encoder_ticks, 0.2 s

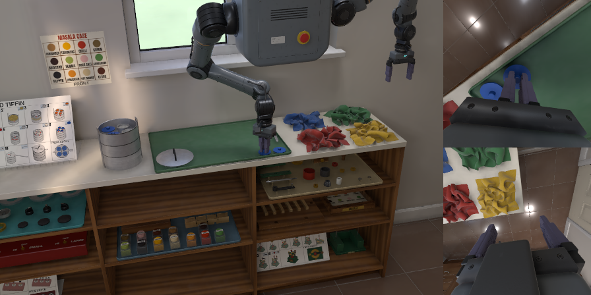R joints 14 123 -70 115 -31 12 96, 166 -627 1125, 0 0 -100, 0 -100 0, 94. L joints 48 8 -119 99 -61 -46 134, 148 15 865, 0 0 -100, 73 69 -1, 14. Torso joints 638. Base. Camera -1623 566 1822, 87 -17 -45, -22 -98 -4
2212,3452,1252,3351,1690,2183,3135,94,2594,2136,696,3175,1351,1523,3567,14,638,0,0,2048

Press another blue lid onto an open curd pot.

2212,3452,1252,3351,1690,2183,3135,94,2602,2141,710,3205,1313,1519,3599,0,638,0,0,2048
